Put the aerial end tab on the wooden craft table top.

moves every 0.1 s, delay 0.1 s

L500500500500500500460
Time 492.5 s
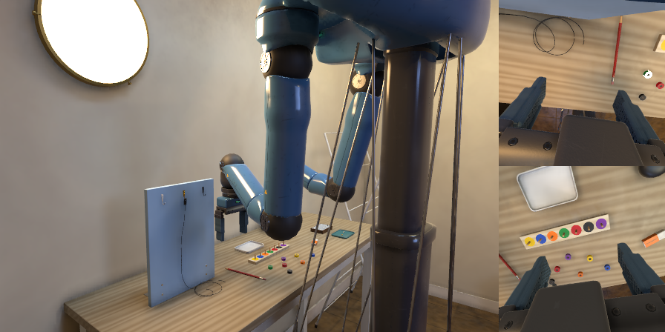C506 R528590589500600500569500572094e580555533 L486590512500600500569500572094e519557443

L497499497502500502460
L492498493505500506460
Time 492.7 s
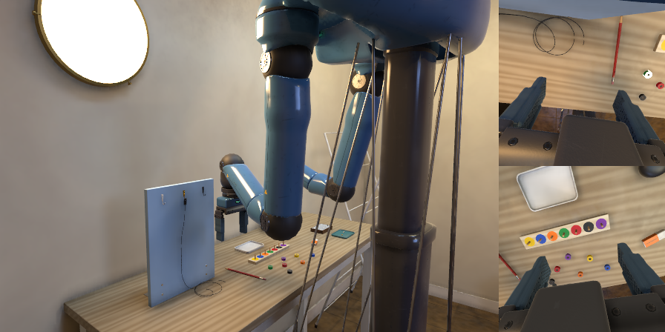C506 R528590589500600500569500572094e580555534 L485590511499600502569500572094e519557442

L488496490508499510500
L485494487511499512500
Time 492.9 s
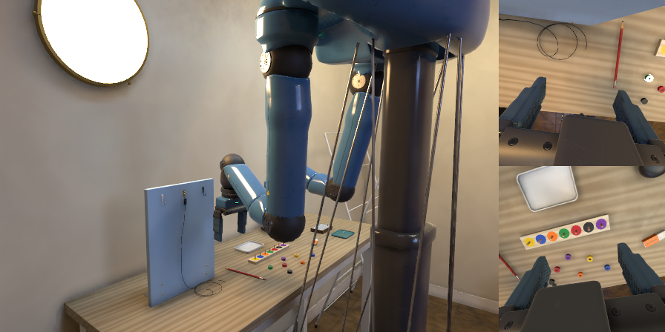C506 R528590589500600500569500572094e580555534 L483590509492599507569500573094e522557437

L484491486512500513500
L484488487512500514500
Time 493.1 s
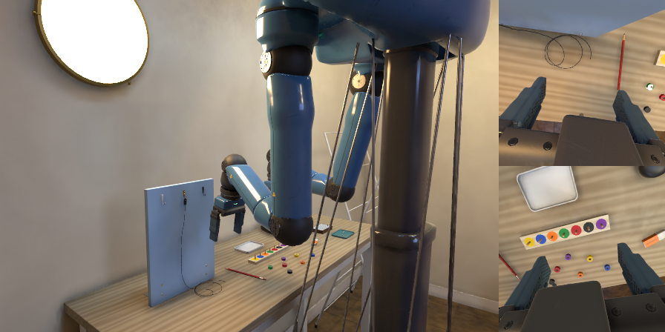C506 R528590589500600500569500572094e580555534 L479588506482597517569500573084e526557430

L484486487512499515460
L485485488512499514473
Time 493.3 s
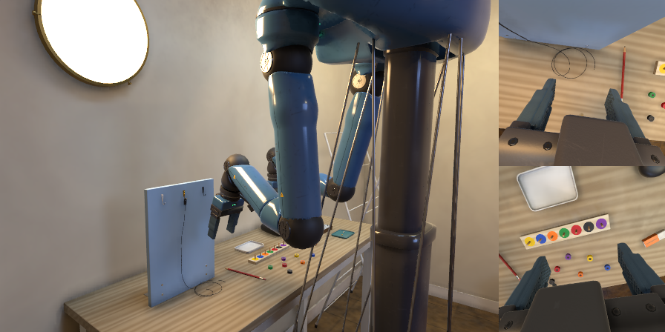C506 R528590589500600500569500572094e580555534 L476585503472592526568501573055e530555423

L486483489512499514500
L487482490512499514500
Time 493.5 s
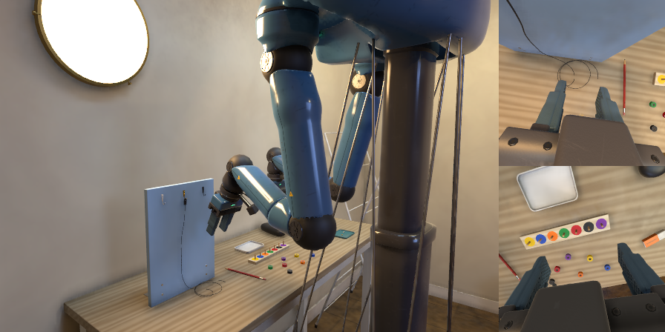C506 R528590589500600500569500572094e580555534 L472581501462586534568501574043e535553416

L488480489512499514500
L488479490513499514500
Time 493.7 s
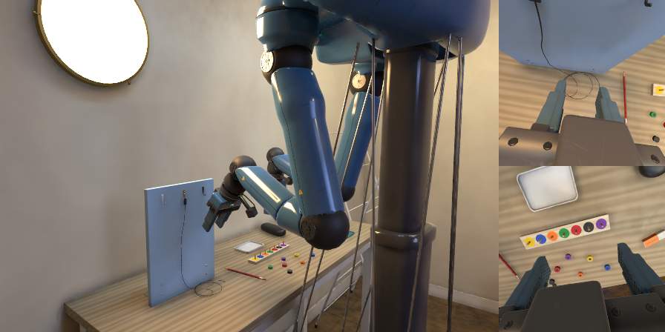C506 R528590589500600500569500572094e580555534 L470577499454579541567501574043e540550410

L489477491513499515500
L490476491512499515500
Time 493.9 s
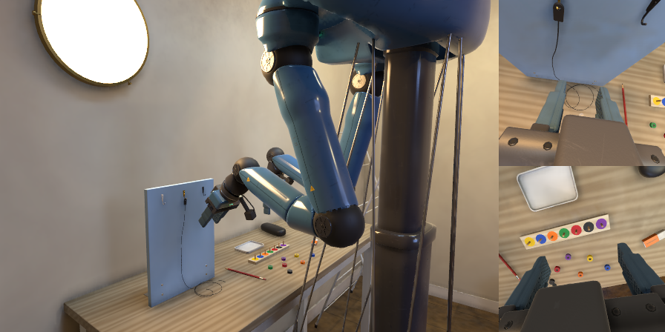C506 R528590589500600500569500572094e580555534 L467572497445568548566500575043e546547405

L490475491512500514500
L491474492512500514500
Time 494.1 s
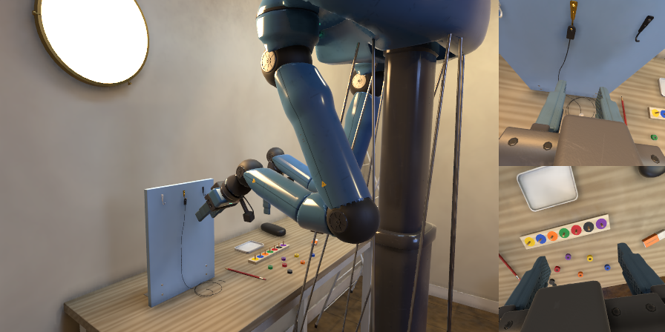C506 R528590589500600500569500572094e580555534 L465566495439558554566501575043e552543402

L492473493512499514500
L493474494512499513500
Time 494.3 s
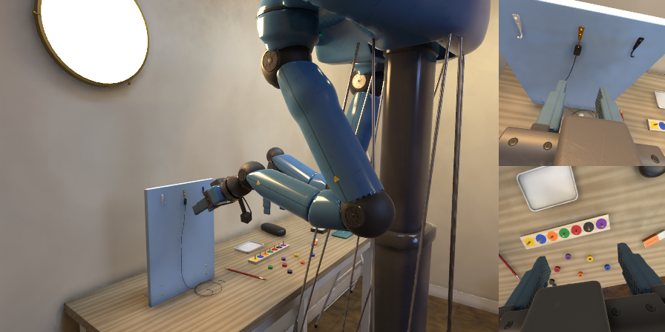C506 R528590589500600500569500572094e580555534 L463560493433546558566501575043e557540401

L494477495510500511500
L496482496507500509500
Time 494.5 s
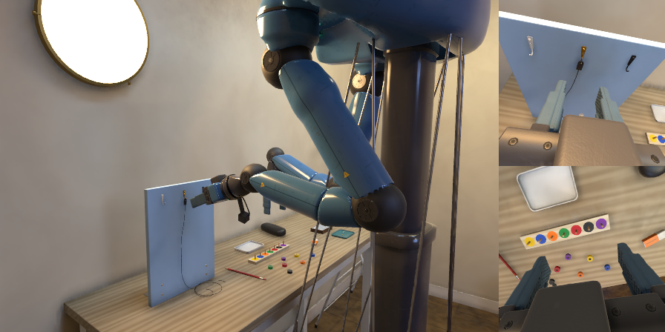C506 R528590589500600500569500572094e580555534 L462555492429535561566500575043e561538401

L498489497505499505500
L499496499
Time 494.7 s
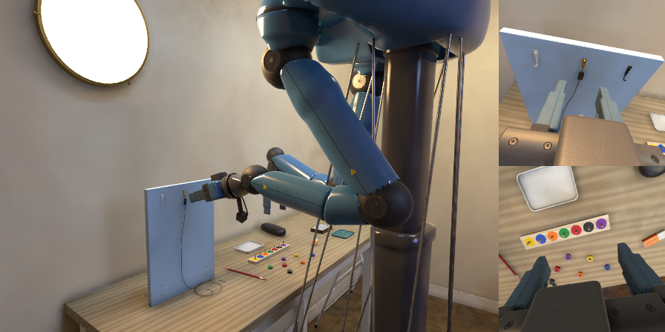C506 R528590589500600500569500572094e580555534 L461552491428530562565500576043e563537401

L499499500500500501500
hold
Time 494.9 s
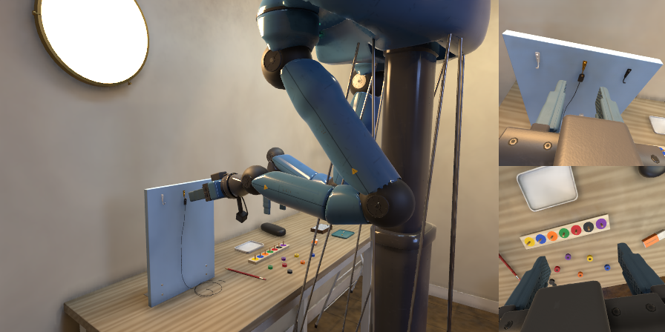C506 R528590589500600500569500572094e580555534 L461552491427529562565500576043e563537401

L500500500500500500482
L495505504502500501500
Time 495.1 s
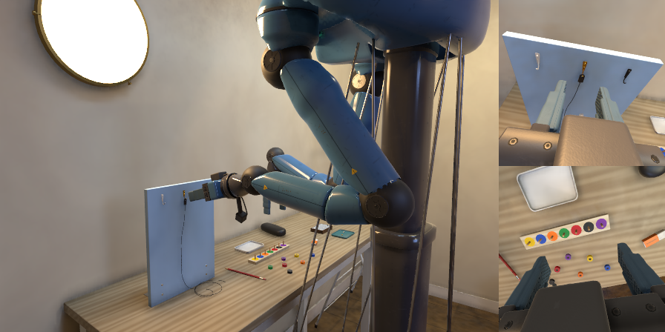C506 R528590589500600500569500572094e580555534 L461552491427529562565500576043e563537401

L488513511504500504500
L482516516505500506500
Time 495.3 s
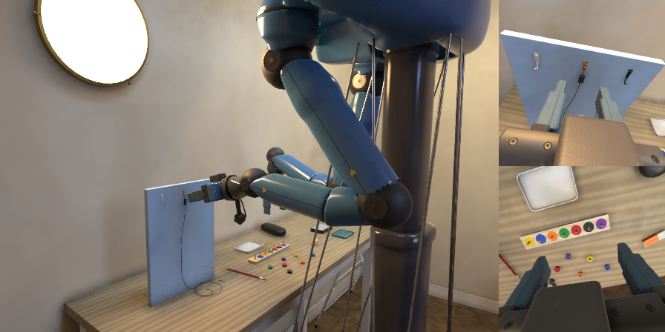C506 R528590589500600500569500572094e580555534 L459555494427525563565500576038e561539403

L479515518505500506500
L481510515504500505500
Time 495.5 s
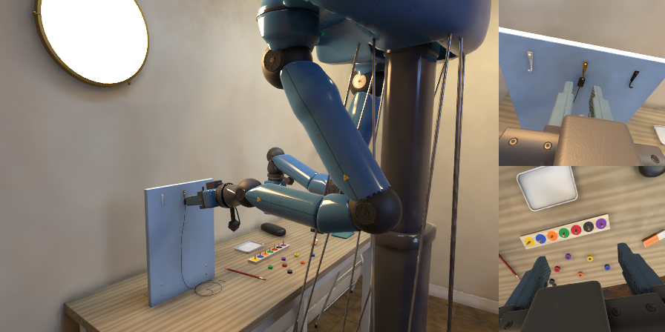C506 R528590589500600500569500572094e580555534 L454558498426519564565500576025e557543407

L487504511502500503500
L492501507501500501500
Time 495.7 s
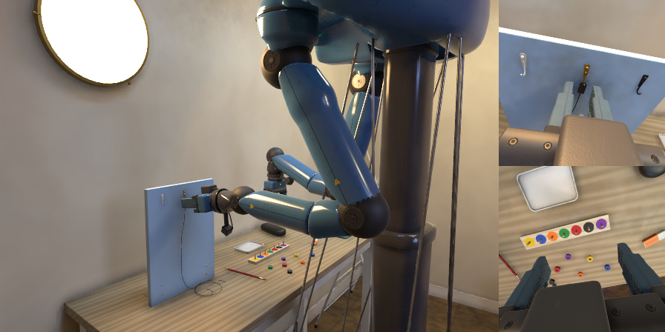C506 R528590589500600500569500572094e580555534 L451559500425516564565500576025e555545410

L496500504
hold
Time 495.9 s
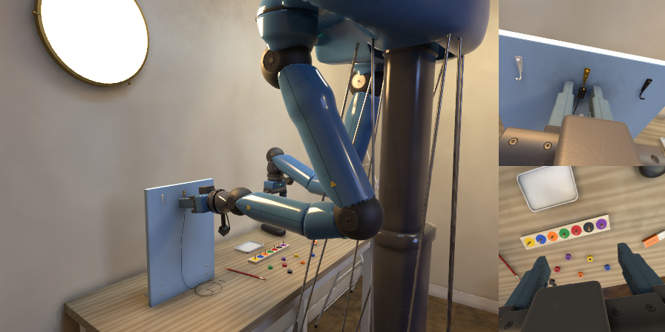C506 R528590589500600500569500572094e580555534 L450560501425516564565500576025e553546411

hold
L500500500500500500484
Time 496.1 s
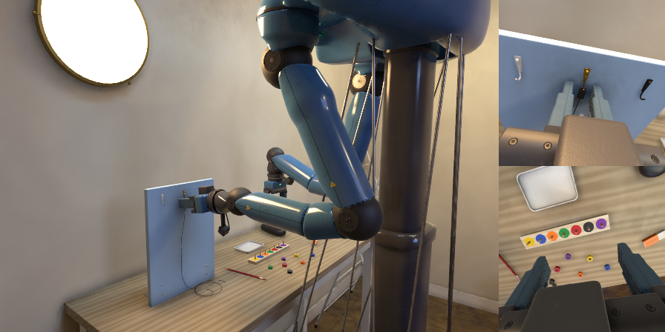C506 R528590589500600500569500572094e580555534 L450560501425516564565500576025e553546411

hold
hold
L500499500
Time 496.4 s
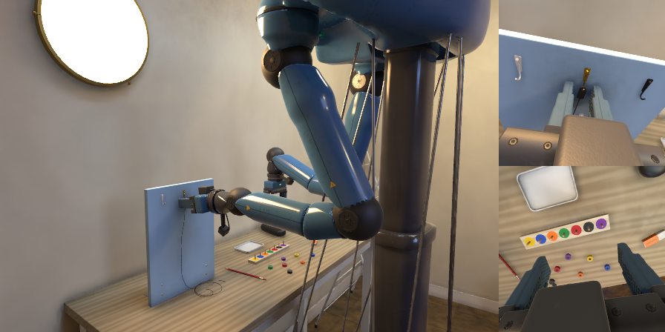C506 R528590589500600500569500572094e580555534 L450560501425516564565500576016e553546411

hold
hold
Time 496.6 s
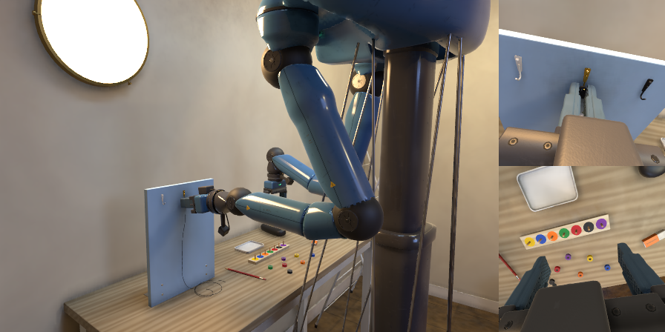C506 R528590589500600500569500572094e580555534 L450560501425516564565500576010e553546411

L500500500500500500497
L500500500500500500506
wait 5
L501499499496500495500
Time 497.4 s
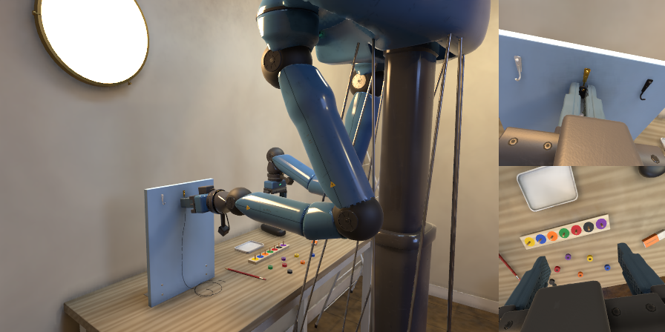C506 R528590589500600500569500572094e580555534 L450560502425516564565500576010e553546411

L502498499491500490500
L502498498490500488500
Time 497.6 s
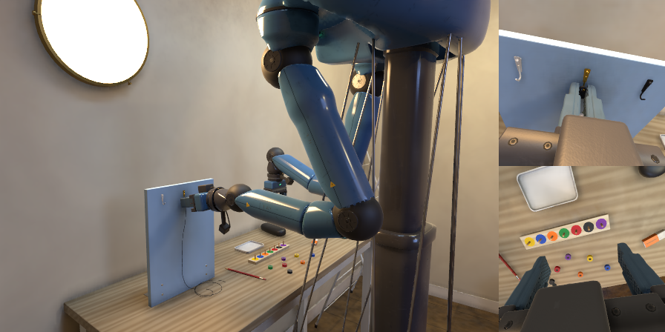C506 R528590589500600500569500572094e580555534 L450559501427526563565500576010e553546411

L503497497490500488500
L504496497491500489500
